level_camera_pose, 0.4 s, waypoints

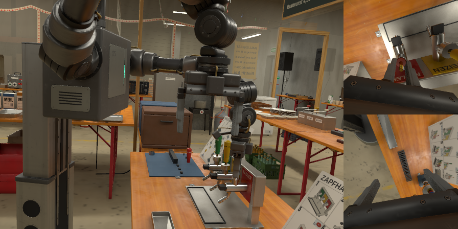R 86 117 623, 0 100 0, 100 0 8, 110. L 253 343 997, 0 100 0, 35 0 94, 23. Base. Camera 1287, 1 15 99, 100 -7 0
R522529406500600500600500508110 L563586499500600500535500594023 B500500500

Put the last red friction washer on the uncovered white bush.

L563586499500600500535500594034 B500500499
